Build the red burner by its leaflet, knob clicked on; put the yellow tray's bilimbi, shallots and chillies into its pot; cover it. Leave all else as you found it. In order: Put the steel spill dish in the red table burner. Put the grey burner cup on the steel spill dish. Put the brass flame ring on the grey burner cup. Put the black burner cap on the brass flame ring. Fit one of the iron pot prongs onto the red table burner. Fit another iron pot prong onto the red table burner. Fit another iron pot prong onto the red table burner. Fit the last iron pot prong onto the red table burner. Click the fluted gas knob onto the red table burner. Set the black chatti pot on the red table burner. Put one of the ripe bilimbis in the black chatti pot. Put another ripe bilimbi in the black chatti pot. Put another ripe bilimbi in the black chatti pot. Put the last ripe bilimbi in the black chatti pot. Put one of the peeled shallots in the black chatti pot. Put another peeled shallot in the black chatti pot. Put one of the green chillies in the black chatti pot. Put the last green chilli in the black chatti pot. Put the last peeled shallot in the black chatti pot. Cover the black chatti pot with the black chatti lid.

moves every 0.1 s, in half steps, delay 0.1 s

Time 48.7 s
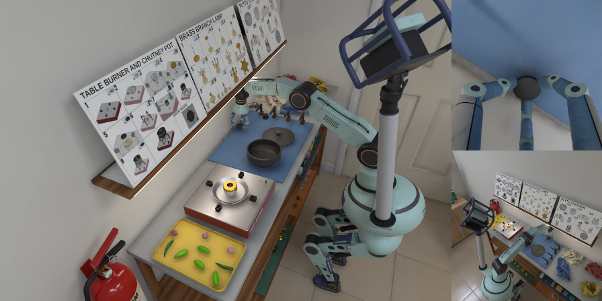C538 R502733599493600504469501405035t500475646i522513646m478512646e574661542

R500478482513500525500
R499476463514500523500
R497480436509500516500
R491480412504500509500
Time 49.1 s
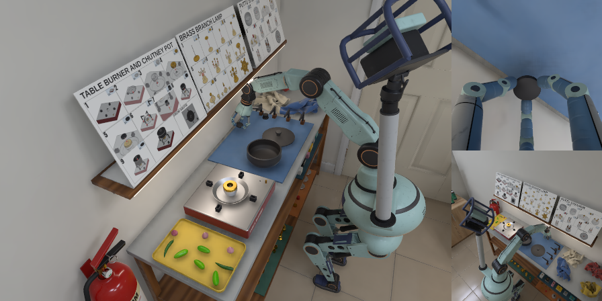C538 R502728593473595514469505405035t500475646i522513646m478512646e582642534

R490478400
R489474394
R489474394497500495500
R487476393495500493500
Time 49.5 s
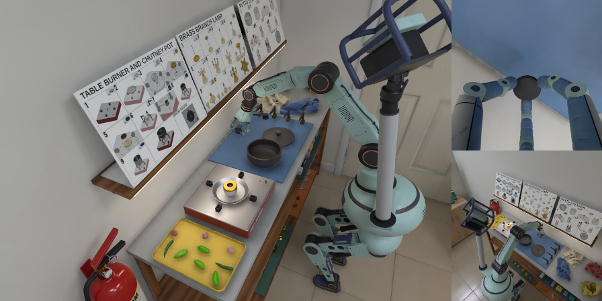C538 R500723571471594515469506405035t500475646i522513646m478512646e587631522

R487476395494500491500
R487474393494500489500
R489476394493500486500
R487476393491500486500
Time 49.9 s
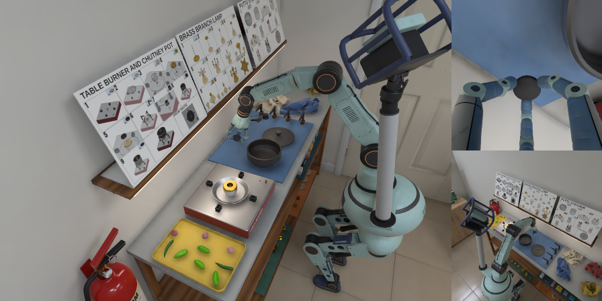C538 R498717547478597512469505405035t500475646i522513646m478512646e588626513

R486476397491500486500
R487476395491500486500
R486476397491500486500
R485476395491500484500
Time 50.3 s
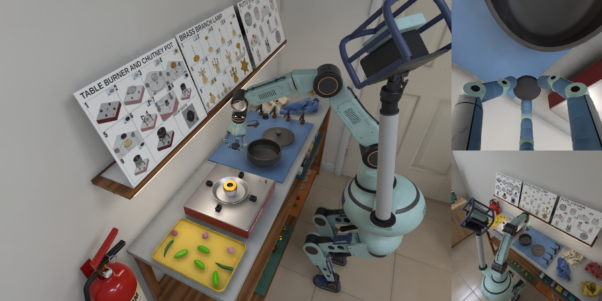C538 R496712524489599506469502405035t500475646i522513646m478512646e586626506

R487476395491500484500
R487476395491500486500
R489476396i465479474m536481474
R487476393
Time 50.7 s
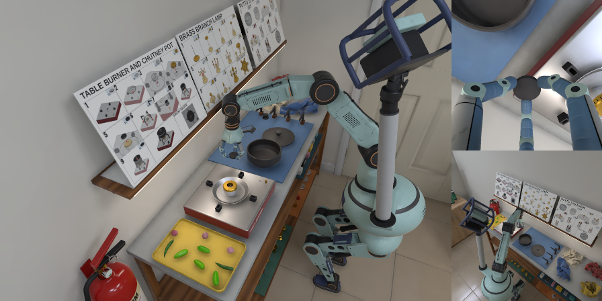C538 R493707501499600501469500405035t500475646i522513646m478512646e580630500

R489476396
R489480396
R487486393
R490496398
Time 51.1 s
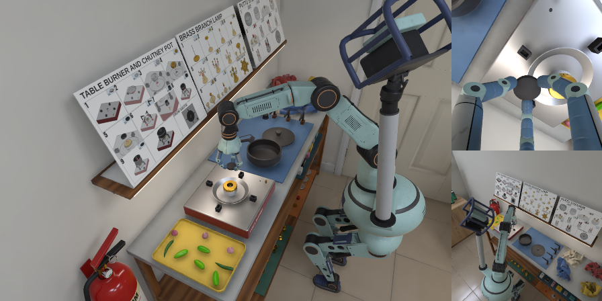C538 R491702477499600501469500405035t500475646i523513646m479513646e577631491

R493512417
R493522443
R495518473
R499506494
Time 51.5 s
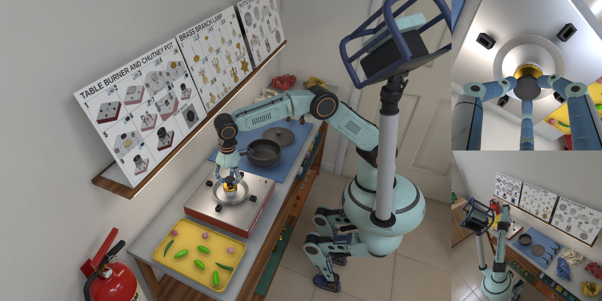C538 R490705461500600500469500405035t500475646i523513646m479513646e574635483

hold
hold
R500508500
R500518500
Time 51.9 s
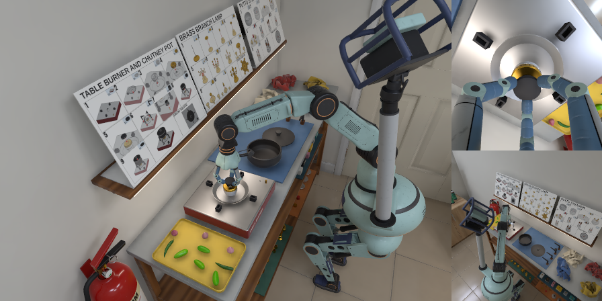C538 R490705461499600500469500405035t500475646i523513646m479513646e574635483

R500522500
R500518500t500522489i471484482m528483482
Rt500508497i489494496m510494496
R500502500t500499500i501500500m499501500
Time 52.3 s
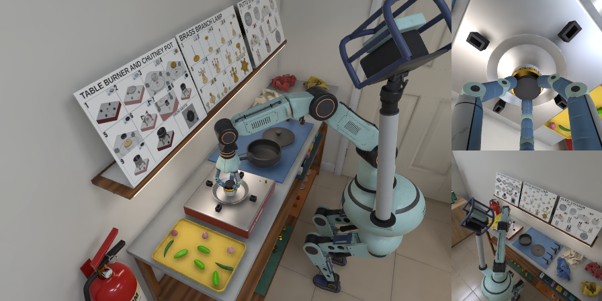C538 R490709461499600500469500405035t500475646i523513646m478513646e573636483

Rt500497500i503501500m498502500
Rt500496500i504502500m497503500
Rt500494500i505503500m494504500
Ri505504500m494504500
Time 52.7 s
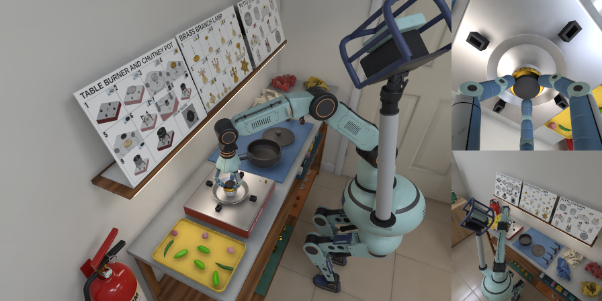C538 R490709461499600500469500405042t500471646i525514646m476515646e573636483

Rt500498500i505504500m494503500
Ri501501500m497501500
Rm500499500
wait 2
R500478500
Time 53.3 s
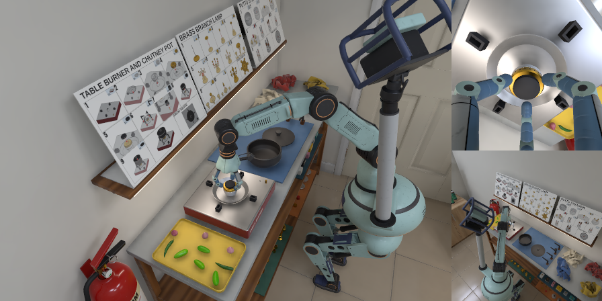C538 R490710461499600500469500405052t500467646i529517646m470517646e573636483

R500458500
R500450500
R500456500500500498500
R500474500
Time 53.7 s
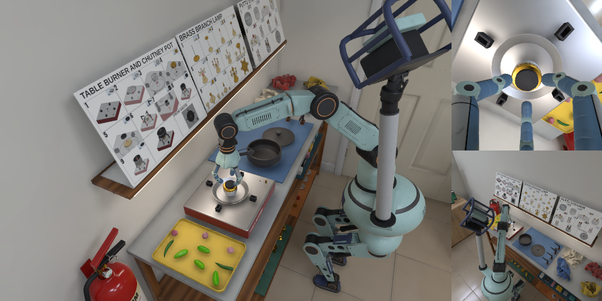C538 R490702461499600500469500405051t500467646i529517646m471517646e574635483

hold
R500500500
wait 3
R498502500e498496500
Re498488500
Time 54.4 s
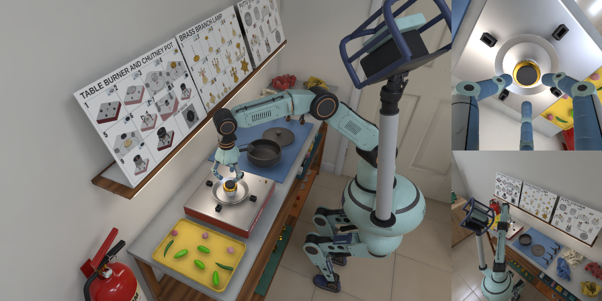C538 R490699461500600500469500405051t500467646i529517646m471517646e574635482

Re500482500
Re500478500
Re498476500
Re498472500
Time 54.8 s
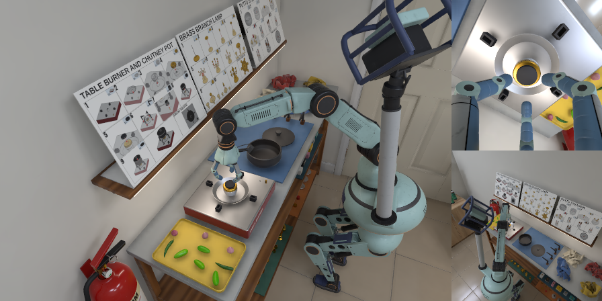C538 R489699461500600500469500405051t500467646i529517646m471517646e573632482

Re498468502
R502502500e496466501
Re496464501
Re494464501
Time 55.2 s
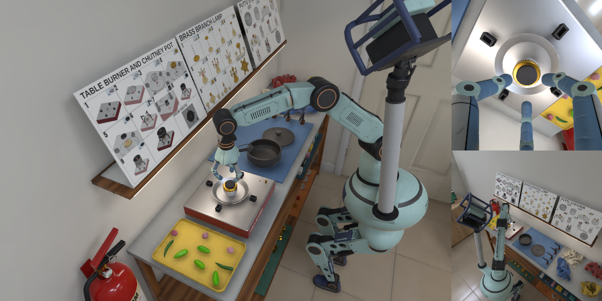C538 R490699461500600500469500405051t500467646i529517646m471517646e573625482

Re494464501
Re492464500
Re492464500
Re490464500
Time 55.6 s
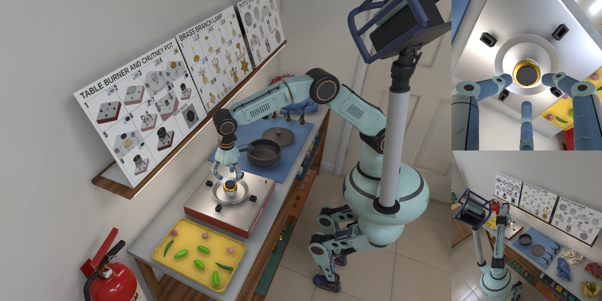C538 R490699461500600500469500405051t500467646i529517646m471517646e571618482

Re490462500
Re488460500
Re490464500
R500500500e490470500
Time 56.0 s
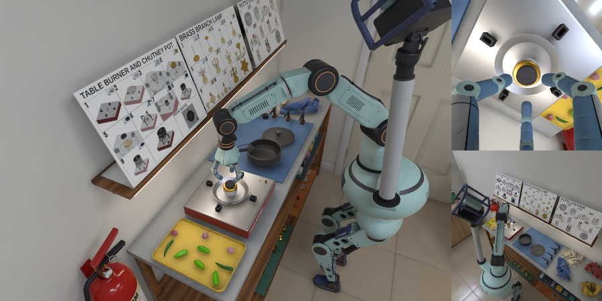C538 R490699461500600500469500405051t500467646i529517646m471517646e569609481

R502500500e492476500
Re494478501
R500496500e494482501
Re496488499
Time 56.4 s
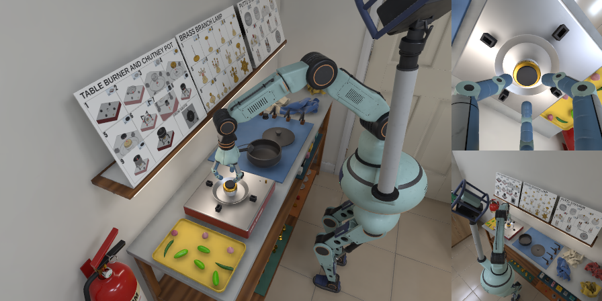C538 R490699461500600500469500405051t500467646i529517646m471517646e567604481

hold
hold
hold
hold
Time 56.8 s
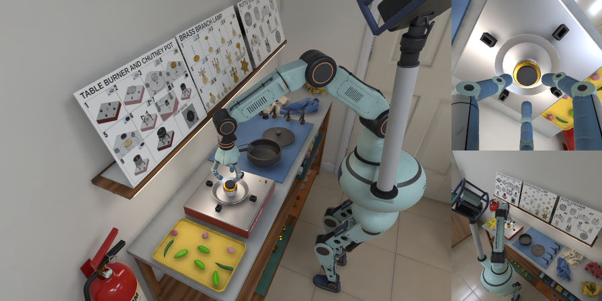C538 R490699461500600500469500405051t500467646i529517646m471517646e566602481

hold
R502500502
R510500512500504500500
R518500524500508500500t500499500
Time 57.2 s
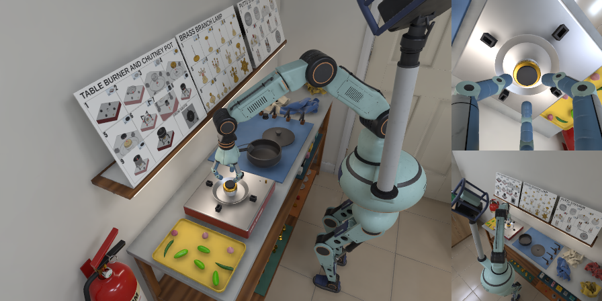C538 R490699461500600500469500405051t500467646i529517646m471517646e567602481

R526502540500514500500t500503499i495497499m505497499
R538502553502520498500t500499500i500500501m500500501
R550504567504524499500t500505499i494496498m507496498
R559504581504528499500t500498501i501500501m500500501
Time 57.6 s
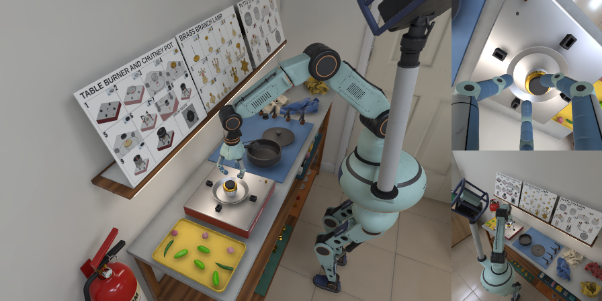C538 R496700470501600501460501409047t500468646i527515646m473515646e571597485

R564504587504530499500t500500501m499501500
R564506587504532499500i501501501m499501501
R562506586504532499500t500501500i500501500m499501500
R562506586504530499500i499500500
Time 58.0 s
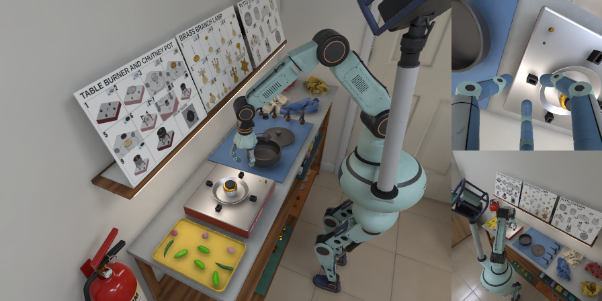C538 R509701488501600503440503420047t500468647i527515647m473515646e579589493

R564506585504530499500t500501500
R562504584506532499500
R562504586506532499500t500504499i495497498m505497498
R562506586506530499500t500500501i500499500m499500500
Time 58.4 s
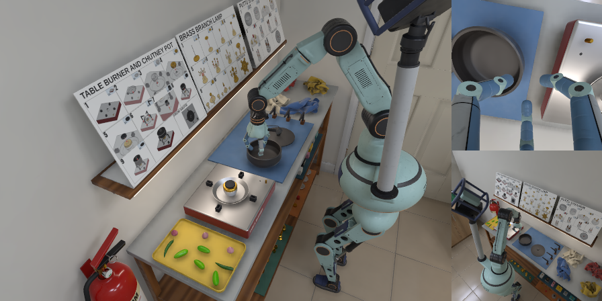C538 R523703507502600506423505437046t500469646i526515647m473516646e587584500

R564506587506530499500t500504499i495497499m504497499
R564506587506532499500t500499500i501501501m498501501
R564506587506532499500t500501500m500500501
R562506586506532501500t500499501
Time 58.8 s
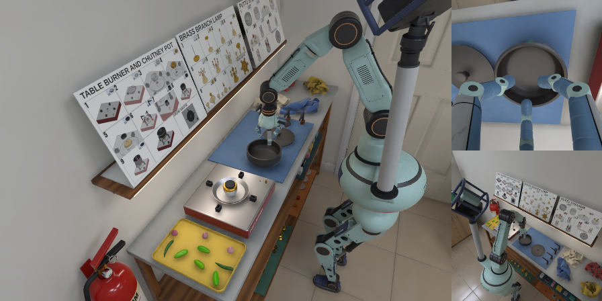C538 R535704524503600508411507454040t500472646i523513646m475514646e594581506

R562506586506532501500
R564506587506530501500i499499500m501500500
R562506586506530501500t500501500i500499500
R562506588508532502500
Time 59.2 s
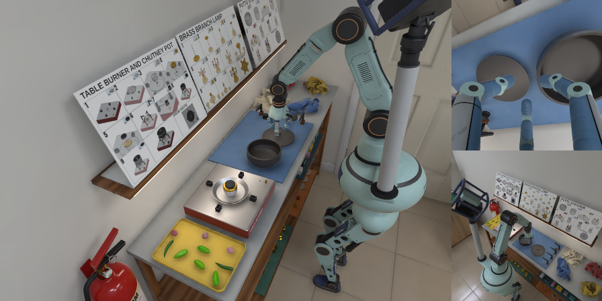C538 R550706546505599511402507480042t500471647i524514647m475514647e599579512

R562506586508530502500m501499500
R564506585506530501500t500501500i499500500
R564506587506532501500m501499500
R562506588508532502500t500501500
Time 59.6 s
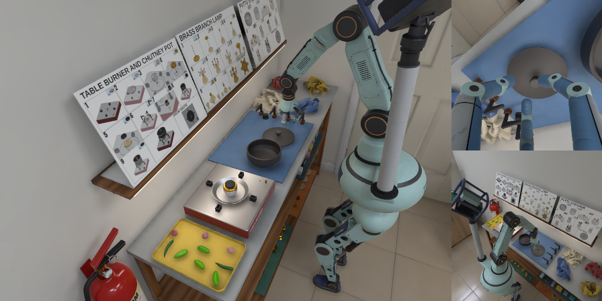C538 R564707565506599513400505504040t500472647i524514646m476514647e603579519

R562508588508530502500m501500500
R562508586507530504500
R562506588507530504500
R560508586508530502500t500501500
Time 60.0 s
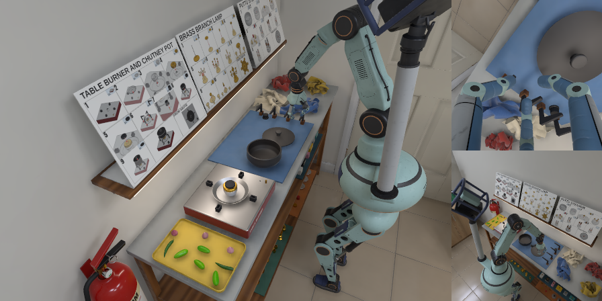C538 R578709584507598516404502528038t500473647i523514646m477514646e606581527

R547514569508524502500i499499500m501499500
R533520548506516501500
R517514526504508501500
hold
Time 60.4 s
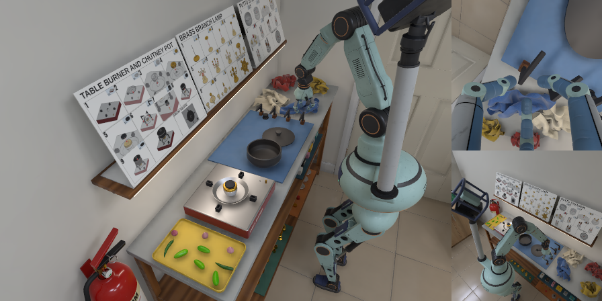C538 R588711599508598518410499544037t500474647i523513646m477513646e608585536

hold
hold
hold
R498520502500502498500
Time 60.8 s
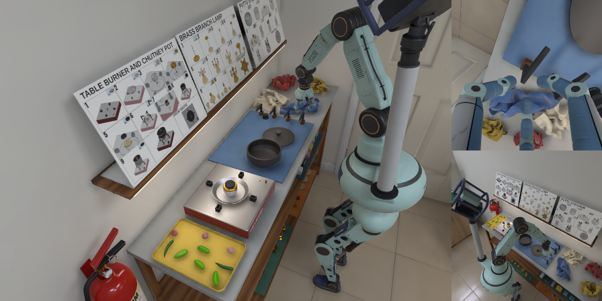C538 R589712601508598519411498546036t500474647i522513646m478513646e608585537

R496540501t500501500
R498542502500500498500t500506498i493496498m507496498
R500532500t500503500i498499500m502499500
R500518500t500508497i491495496m509495496
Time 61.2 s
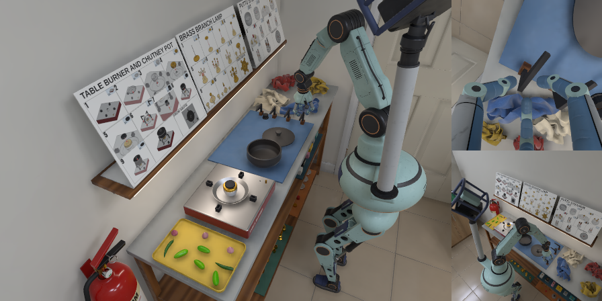C538 R589719601510598520411499546033t500476646i521512646m479512646e605589541

Rt500499501i501501501m499501501
hold
Rt500501501i500500502m500500502
Rt500504501
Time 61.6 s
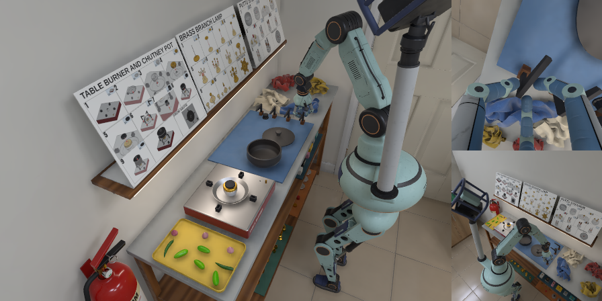C538 R589721601510598520411499546027t500478646i518511646m482511646e605590542

Rt500505500i496498500m504498500
Rt500505500i496498500m504498500
Rt500505500i496498500m504498500
Rt500505500i496498500m504498500
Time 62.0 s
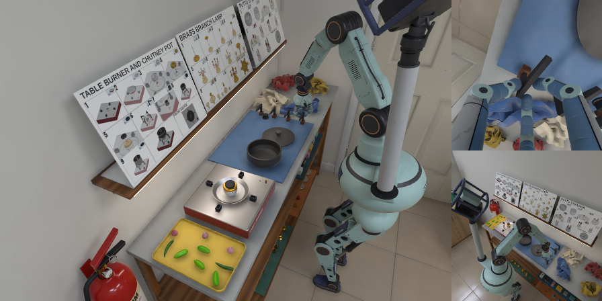C538 R589721601510598520411499546019t500483647i515509646m485509646e605590542

Rt500505500i496498500m504497500
Rt500500499i496497500m504497500
Ri496497500m499500500
Rt500499499i495496499
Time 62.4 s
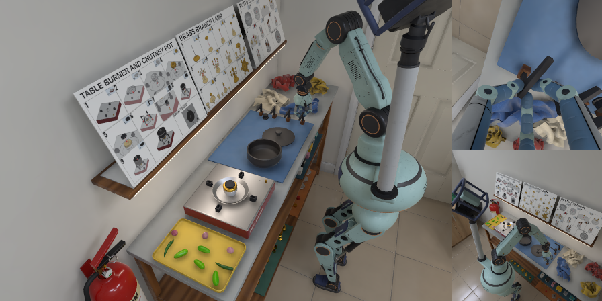C538 R589721601510598520411499546012t500486647i512508647m488508647e605590542

Ri495496500
Ri498498499m502498499
Rt500510496i490493493m512493494
Rt500518491i481488486m521487487
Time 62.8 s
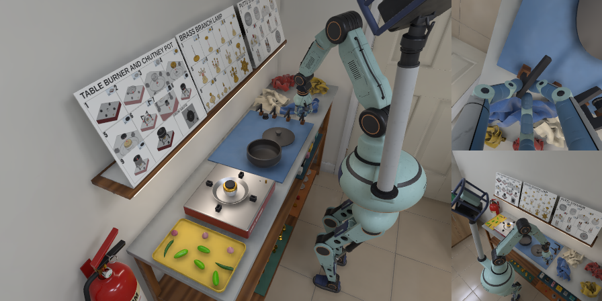C538 R589721601510598520411499546012t500484647i508506648m487508647e605590542

Rt500522487i477485481m524486482
Ri480485483m519487485
Rt500521488i480485483
Rt500521488m518486486
Ri480484483
R500496500
R500482500
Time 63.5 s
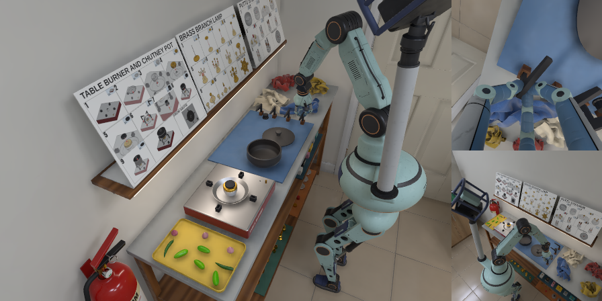C538 R589721601510598520411499546003t500487646i505505645m494505644e605590542

R498466500
R498452500i481484484
R500442500
R500434500i482483484m517485486
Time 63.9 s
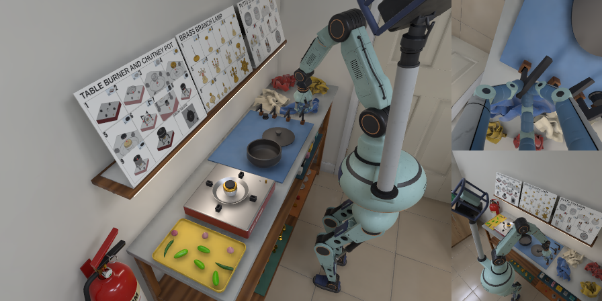C538 R589714601509598520411499546003t500487646i505505645m494505644e607587538

R497434495500498500500
R480438478498490500500
R460450457494484501500
R443468439494478501500
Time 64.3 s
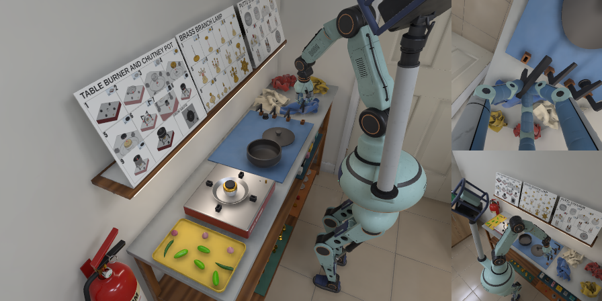C538 R587700599508598520410499543003t500486646i505504645m494504644e611581529

R431486427494474501500
R426494422492472500500
R426494424492472500500t500522487i483482484m516485486
R426494422493472503500
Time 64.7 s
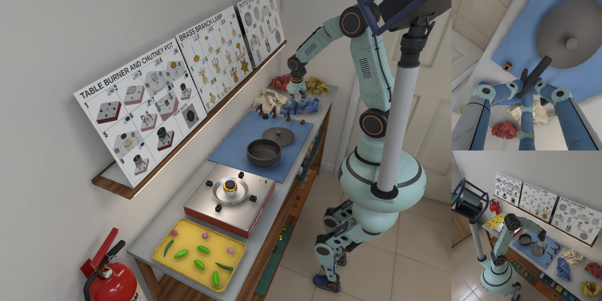C538 R573696584505598517403501526003t500486646i505504645m494504644e609578521

R426494422493472503500
R426494422493472503500m515484487
R424494421493472503500
R426494422493472503500
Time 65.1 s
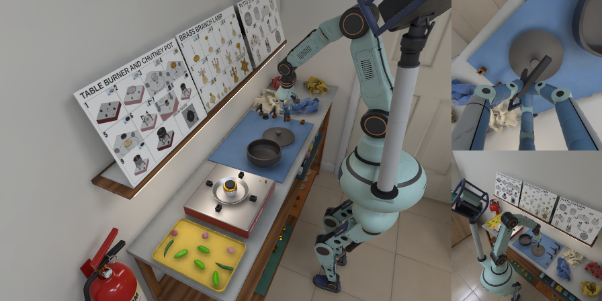C538 R557694566501599513400500505003t500486646i505504645m494504644e607577515

R426494422493472505500
R428494424493472505500i484482485
R428494424495472505500
R424496421495472505500
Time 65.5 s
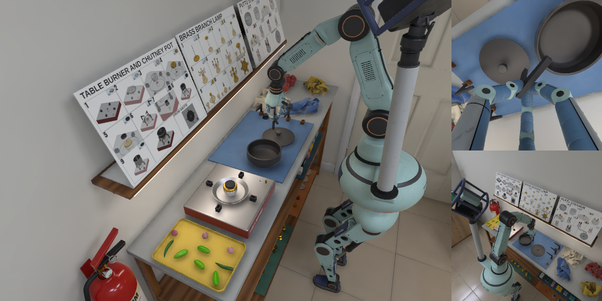C538 R541693549497600509401498484003t500486646i505504645m494504644e603577511

R424494421495472505500t500523486m514484488
R426494424495472505500
R426494422497472505500
R426496422497472505500
